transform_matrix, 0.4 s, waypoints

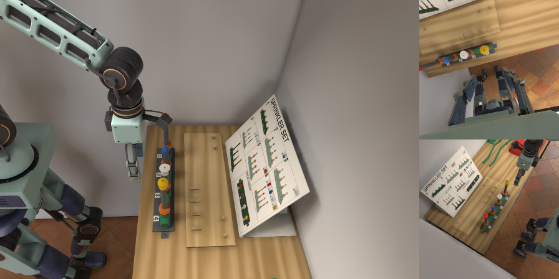R 396 -69 302, 0 0 -100, 1 -100 0, 70. Base. Camera 507 -563 912, 10 69 -72, 100 -6 8
matrix: 1.000 0.013 0.002 0.396 0.013 -1.000 -0.001 -0.069 0.002 0.001 -1.000 0.302; gripper: 0.070
base: 0.000 0.000 0.000

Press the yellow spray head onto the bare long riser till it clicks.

matrix: 1.000 0.013 -0.005 0.388 0.013 -1.000 -0.001 -0.070 -0.005 0.001 -1.000 0.302
